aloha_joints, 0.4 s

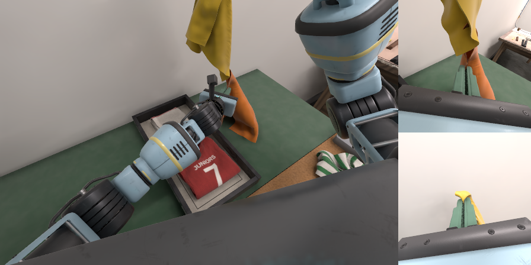R joints 79 31 -23 116 34 -75 28, 590 -199 1349, 95 30 -11, 31 -95 -1, 2. L joints 63 -15 -61 61 -10 -30 46, 597 -245 982, 75 -61 -25, -63 -78 0, 2. Torso joints 483. Base. Head -15 52. Camera 130 -19 1398, 59 -16 -79, -26 -97 0
[1.099, -0.260, -1.065, 1.057, -0.181, -0.524, 0.800, 0.02, 1.382, 0.546, -0.402, 2.023, 0.596, -1.313, 0.482, 0.02, 0.483, 0.000, 0.000, 0.000, -0.263, 0.909]

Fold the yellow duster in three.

[1.099, -0.259, -1.065, 1.057, -0.181, -0.524, 0.800, 0.01, 1.403, 0.540, -0.403, 2.014, 0.602, -1.325, 0.481, 0.00, 0.483, 0.000, 0.000, 0.000, -0.263, 0.909]
